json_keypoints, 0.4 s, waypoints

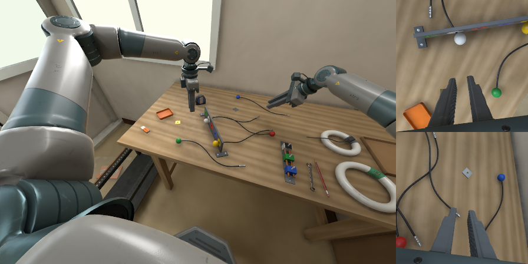R 848 -85 136, 32 51 -80, 94 -5 34, 22. L 632 291 146, 0 0 -100, -80 -60 0, 21. Camera 129 33 557, 63 28 -72, 40 -92 0
{"right": {"points": [809.6, -145.9, 231.9, 828.0, -83.6, 128.9, 867.0, -85.6, 143.1]}, "left": {"points": [632.4, 290.7, 266.4, 615.5, 278.4, 146.5, 648.0, 302.9, 146.3]}}

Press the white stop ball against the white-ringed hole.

{"right": {"points": [810.2, -145.8, 231.0, 828.6, -83.5, 128.0, 867.6, -85.5, 142.2]}, "left": {"points": [652.1, 248.0, 177.8, 637.1, 236.9, 57.9, 666.1, 259.3, 57.8]}}
